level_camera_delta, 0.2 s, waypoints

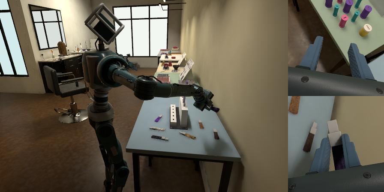R 379 419 894, 60 65 47, 60 -75 28, 21. L -102 352 1688, 58 62 53, 68 0 -74, 44. Base. Camera 619, -1 36 93, 100 2 0

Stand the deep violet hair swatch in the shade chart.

R491480529480483478489 L500500500 B500500500
